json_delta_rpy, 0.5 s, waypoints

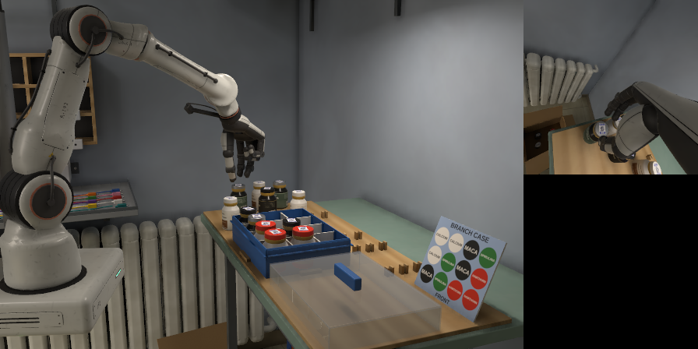R 468 498 132, 0 0 -100, 46 89 0, 49, tips 21 31 177, 34 102 178, 8 101 178, -14 57 94, -30 55 85. Base. Camera 492 -1003 446, 3 98 -21, 100 -3 -1

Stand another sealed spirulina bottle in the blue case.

{"arm": {"position": {"x": 1.9, "y": -2.1, "z": -38.0}, "rotation": {"roll": -0.1, "pitch": -0.1, "yaw": 2.2}, "thumb": {"thumb_x": 0.0, "thumb_y": 0.1, "thumb_z": 0.0}, "middle": {"middle_x": 0.0, "middle_y": -0.9, "middle_z": 0.0}, "ring": {"ring_x": -0.1, "ring_y": 0.7, "ring_z": -0.5}, "little": {"little_x": 0.4, "little_y": 0.1, "little_z": 0.1}}, "base": {"forward": -0.4, "left": -0.1, "turn_left": 0.0}}
